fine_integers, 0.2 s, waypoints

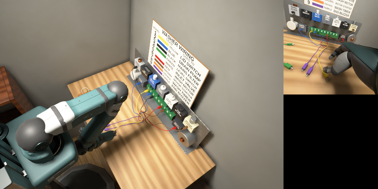R 356 15 66, 42 32 -85, 83 -50 23, 21, tips 15 22 125, 15 71 126, 6 43 74. Base. Camera 110 -425 1134, 44 40 -80, 73 -68 7
35604,1476,6596,-25387,-15387,-8472,2055,1513,2190,12467,1545,7149,12563,623,4340,7412,0,0,0

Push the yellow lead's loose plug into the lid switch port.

34818,1528,5642,-25163,-11913,-9913,2040,1525,2165,12469,1537,7159,12560,611,4328,7382,9,0,-5
